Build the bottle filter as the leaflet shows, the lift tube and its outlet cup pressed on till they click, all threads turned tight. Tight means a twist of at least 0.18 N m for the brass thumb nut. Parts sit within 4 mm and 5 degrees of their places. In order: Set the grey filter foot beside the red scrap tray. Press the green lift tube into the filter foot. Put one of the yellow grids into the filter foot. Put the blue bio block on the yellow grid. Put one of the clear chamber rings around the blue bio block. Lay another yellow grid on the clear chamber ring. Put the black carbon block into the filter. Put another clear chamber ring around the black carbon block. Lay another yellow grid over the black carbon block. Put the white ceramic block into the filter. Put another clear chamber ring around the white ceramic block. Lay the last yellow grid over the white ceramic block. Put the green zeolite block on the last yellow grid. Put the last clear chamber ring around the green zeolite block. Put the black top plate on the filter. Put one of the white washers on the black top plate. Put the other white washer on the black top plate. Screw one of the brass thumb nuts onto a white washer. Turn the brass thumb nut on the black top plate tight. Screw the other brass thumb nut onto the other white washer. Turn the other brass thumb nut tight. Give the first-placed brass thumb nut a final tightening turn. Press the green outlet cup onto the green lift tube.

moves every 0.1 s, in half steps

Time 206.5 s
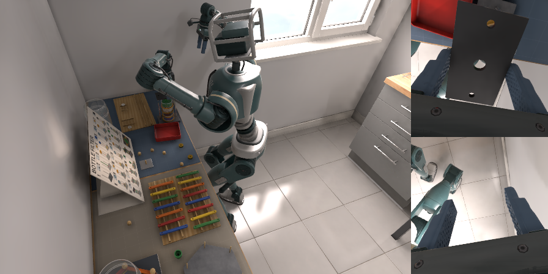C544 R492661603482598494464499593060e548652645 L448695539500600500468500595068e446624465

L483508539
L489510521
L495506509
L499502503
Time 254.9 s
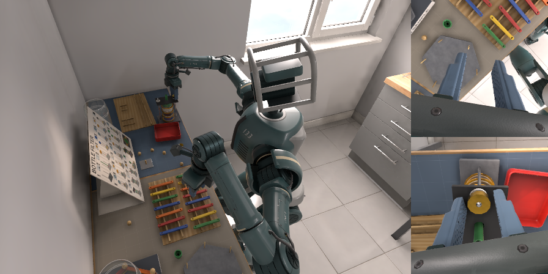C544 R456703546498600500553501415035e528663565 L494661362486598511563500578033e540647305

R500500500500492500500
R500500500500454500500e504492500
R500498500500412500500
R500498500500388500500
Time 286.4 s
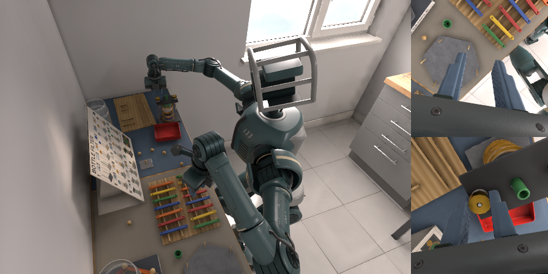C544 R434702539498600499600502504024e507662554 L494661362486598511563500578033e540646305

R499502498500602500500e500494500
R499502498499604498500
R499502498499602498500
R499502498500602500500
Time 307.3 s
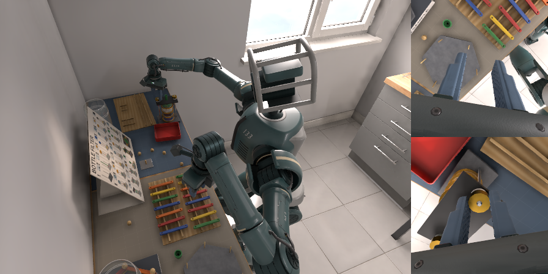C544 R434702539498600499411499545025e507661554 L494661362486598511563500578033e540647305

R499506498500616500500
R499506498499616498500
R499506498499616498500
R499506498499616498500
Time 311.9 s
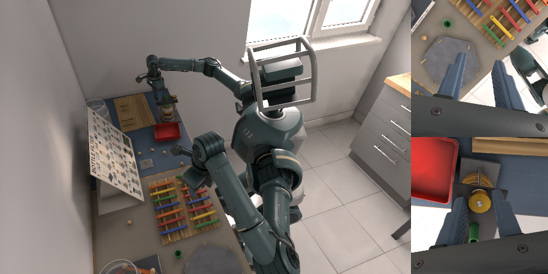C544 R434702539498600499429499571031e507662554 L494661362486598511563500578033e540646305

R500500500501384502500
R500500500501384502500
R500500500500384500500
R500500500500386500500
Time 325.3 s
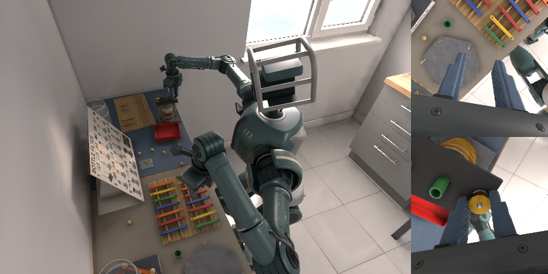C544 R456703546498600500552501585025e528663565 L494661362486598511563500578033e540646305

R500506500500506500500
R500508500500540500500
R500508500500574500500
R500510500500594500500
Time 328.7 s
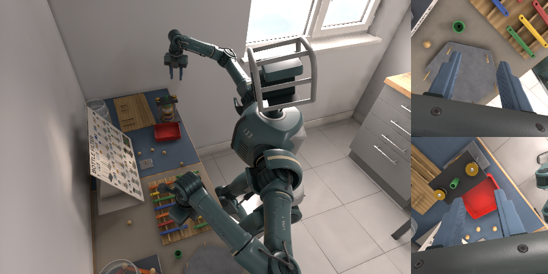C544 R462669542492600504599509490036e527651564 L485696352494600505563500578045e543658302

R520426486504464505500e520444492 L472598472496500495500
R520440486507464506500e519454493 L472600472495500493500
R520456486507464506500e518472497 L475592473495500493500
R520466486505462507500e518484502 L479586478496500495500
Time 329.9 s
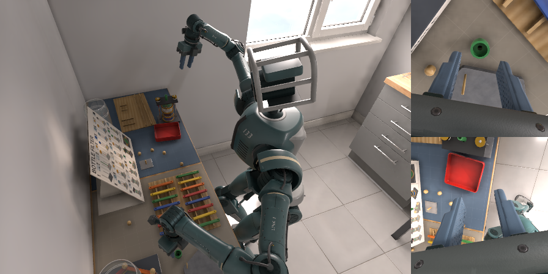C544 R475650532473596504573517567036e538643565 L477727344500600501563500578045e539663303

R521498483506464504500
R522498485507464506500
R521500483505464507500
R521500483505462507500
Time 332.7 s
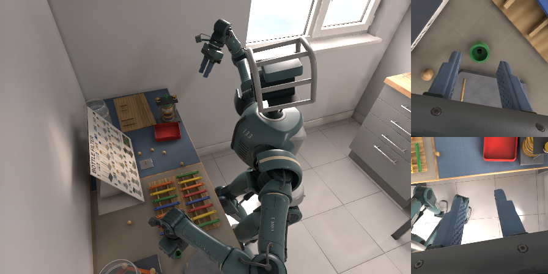C544 R497650515461590481456500590036e546655569 L477732345500600501563500578045e538664303

L498550501
L497546499498500501500
L502538499
L502526499
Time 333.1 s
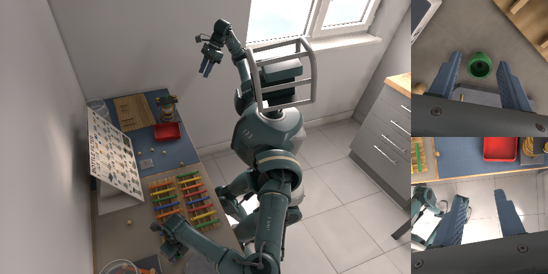C544 R496650515461590481456500590036e546655569 L477741345500600500563500578045e536664304

L500514500
hold
hold
L500500500500500500460
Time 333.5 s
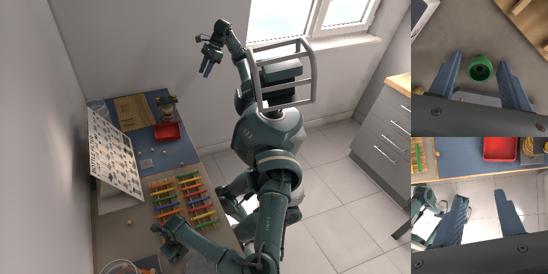C544 R496650515461590481456500590036e546655569 L477742345500600500563500578045e535665304

L500500500500500500460
L500500500500500500460
L500498500500500500467
hold
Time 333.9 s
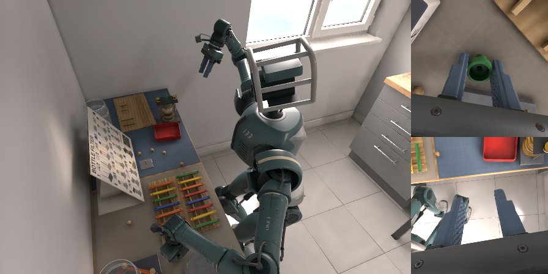C544 R496650515461590481456500590036e546655569 L477742345500600500563500578027e535665304

L500500500
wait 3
L500488500
L499474503
L489454511
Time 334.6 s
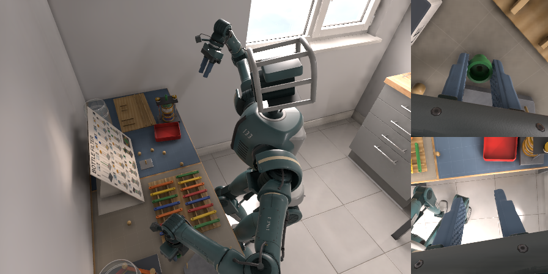C544 R496650515461590481456500590036e546655569 L477739345500600500563500578027e536664304

L478438520
L463424532500498500500
L457418538
L452416542500498500500e446460526
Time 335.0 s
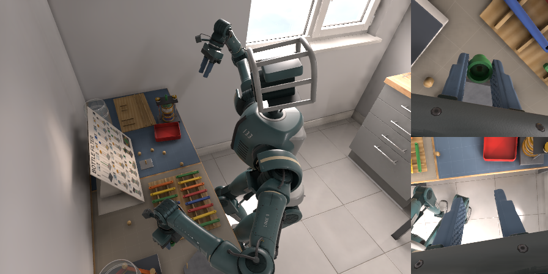C544 R497650515461590481456500590036e546655569 L470725351500600500562500578027e530660306

L452416542500496500500
L452416542
L452416542500498500500
L452416542500498500500
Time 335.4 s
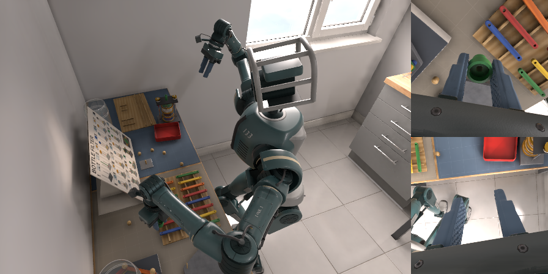C544 R496650515461590481456500590036e547655569 L460707360500600500561500579027e518652313

L452418542500496500500
L455424539
L460432535e465462542
L473452525500498500500
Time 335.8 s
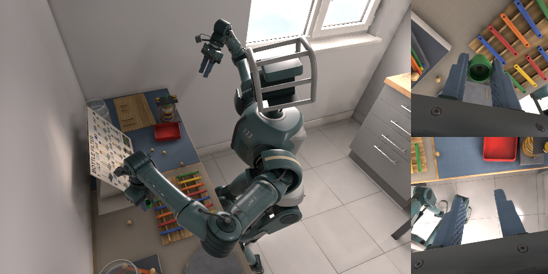C544 R496650515461590481456500590036e547655569 L451691368500600500559500580027e509644322

L484470515
L491486506
hold
hold
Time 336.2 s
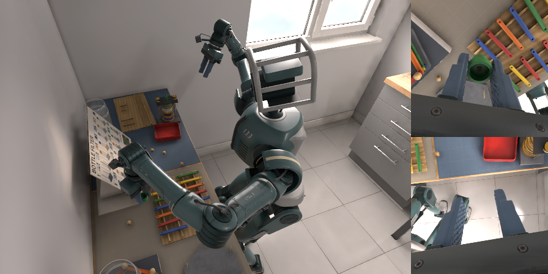C544 R496650515461590481456500590036e546655569 L449687370500600500559500581027e507642324

hold
hold
hold
L500502500
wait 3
B500499498
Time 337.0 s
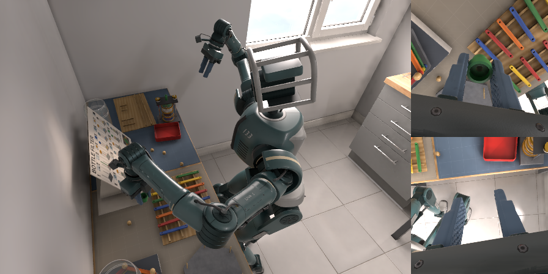C544 R496650515461590481456500590036e546655569 L449687370500600500559500581027e507642324

B501496490
B503492480
B504487468
L499500503498500501500 B505483458
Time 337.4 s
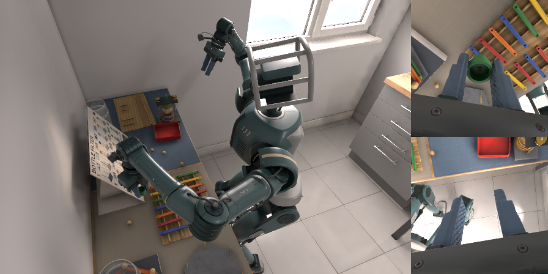C544 R500650522460590483460500592036e553655573 L445687379500600500563500578027e500642331

B506479449
B508476441
B508473433
B508470427
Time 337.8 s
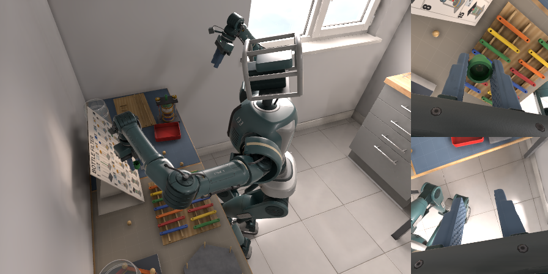C544 R512650542458590490476500597036e573655583 L434687411500600500575500566027e481642354

B508468423
B509467420
B509467418
B509467417
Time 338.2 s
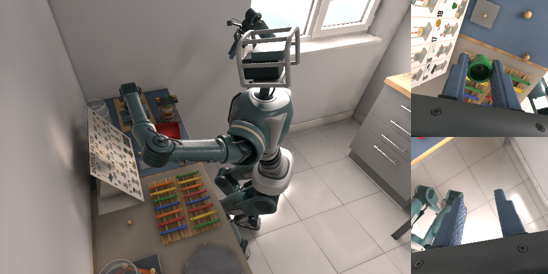C544 R535650566456590500499500600036e603655592 L429687456500600499588500547027e461642390

B509467418
B509468422
B508470427
B508473432
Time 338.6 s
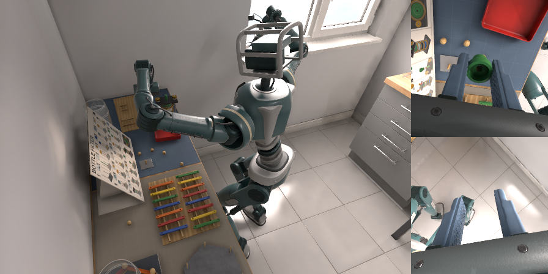C544 R562650584457590510522500598036e635655594 L433687501500600499597500526027e450642429

B507476440
B506479448
L499500498502500499500 B505482457
B504487467
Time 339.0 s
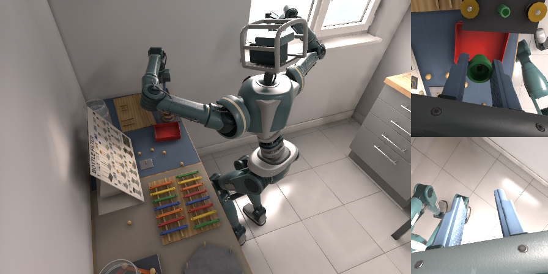C544 R583650592459590516537500593036e656655590 L443687531500600500599500510027e448642457

B503492479
B502496489
hold
hold
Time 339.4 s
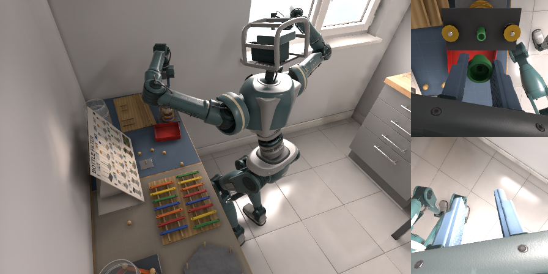C544 R588650594460590518541500591036e662655589 L446687538500600500600500506027e448642464

hold
hold
hold
L501506502
L501512502500502500500
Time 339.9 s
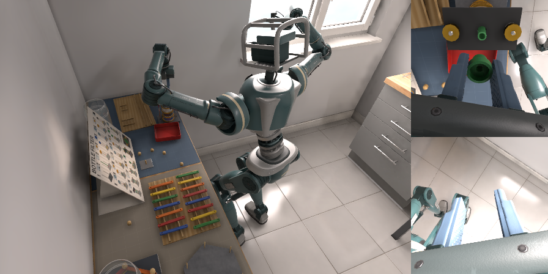C544 R588650593460590518541500591036e661655589 L446687538500600500600500506027e448642464

L501516502
L500514500
hold
hold
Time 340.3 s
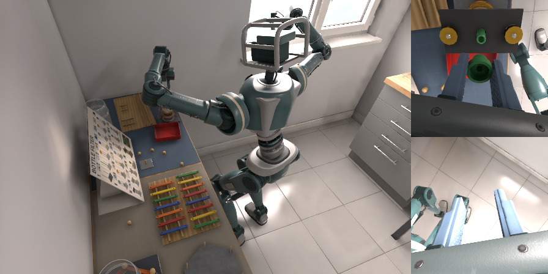C544 R588650593460590518541500591036e661655589 L446690538500600500600500505027e447643464

hold
L500504504
L497510510
L496518517
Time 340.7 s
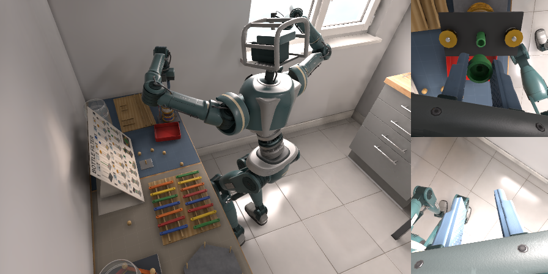C544 R588650593460590518541500591036e661655589 L446691539500600500600500505027e447643465

L495520521
L498518518
L499514513
L500512506
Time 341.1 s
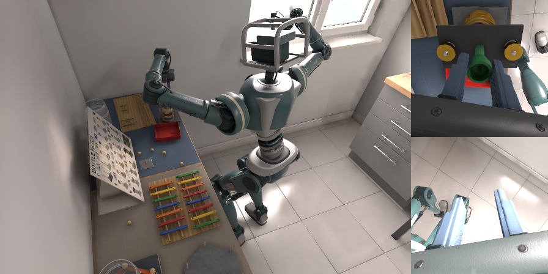C544 R588650593460590518541500591036e661655589 L445695543500600500600500505027e447645468

L501512502
L500516500
L499518498
L499518498
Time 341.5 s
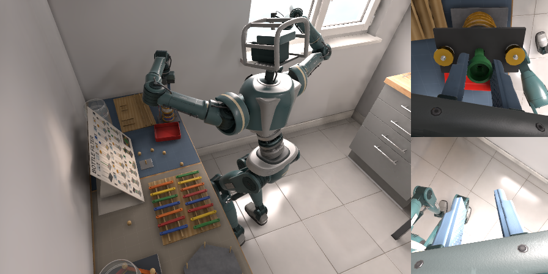C544 R588650594460590518541500591036e661655589 L445698543500600500600500505027e447646468

L500518500
L500512500
hold
hold
L500512500
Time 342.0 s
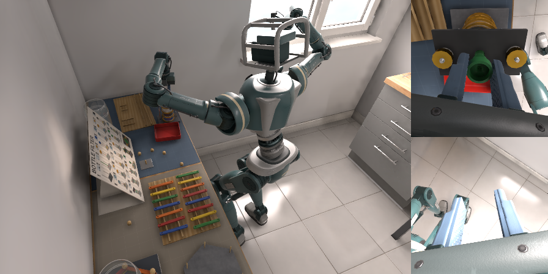C544 R588650593460590518541500591036e661655589 L445699543500600501600500506027e447647468

L500518500
L500526500
L499530498
L499532498
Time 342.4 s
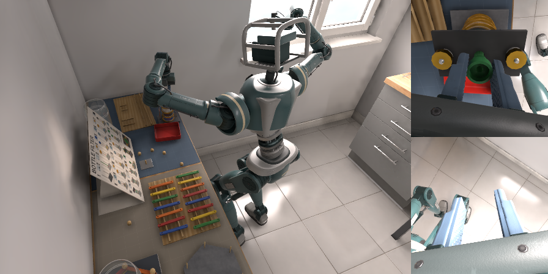C544 R589650593460590518541500591036e661655589 L445700543499600501600501506027e447647468

hold
hold
hold
L499518498
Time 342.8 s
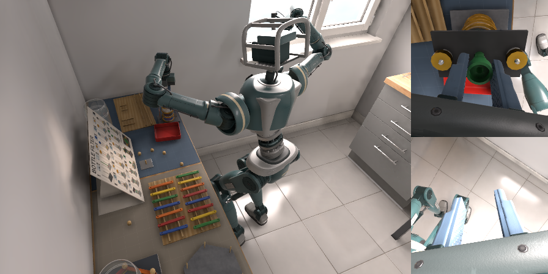C544 R589650593460590518541500591036e661655589 L445700543499600501600501505027e447647468

L499510498
L499502498
L500496500
L500494500
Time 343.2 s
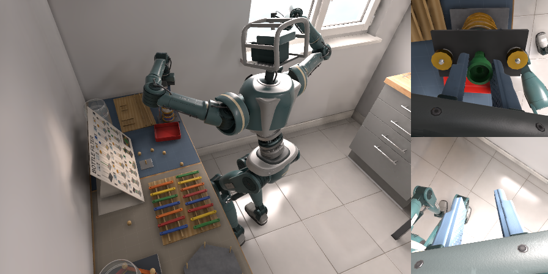C544 R588650594460590518541500591036e661655589 L445700543500600500600500505027e447647468

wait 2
L500498500
L500500500500500500517
hold
L500502500
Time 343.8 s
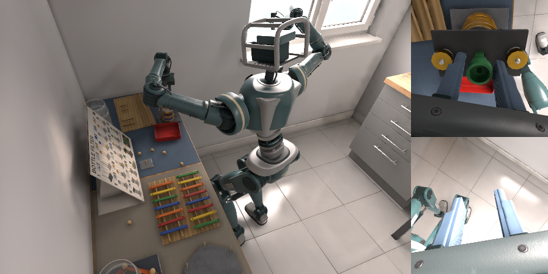C544 R588649593460590518541500591036e661655589 L445700543500600500600500505038e447647468

hold
hold
hold
L500488500
L499472498
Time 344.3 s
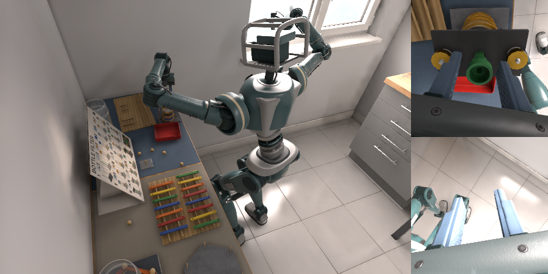C544 R588650594460590518541500591036e661655589 L445700543500600500600500505044e447647468

L496444491
L489426477e507470480
L476426449e505474457
L466444425e502488435
